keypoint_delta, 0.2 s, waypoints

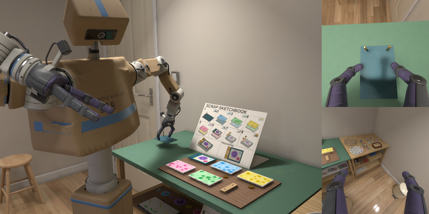R -123 115 535, 85 53 -6, 2 -14 -99, 126, tips 0 -74 146, 0 74 147. L 2 535 1678, -26 91 33, 78 0 63, 68, tips 0 46 146, 0 -39 147. Base. Camera 597, -1 20 98, 100 3 0

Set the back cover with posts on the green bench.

R500500500500500500500500500 L516499462488501491511500509t500493500i500511499 B500500500
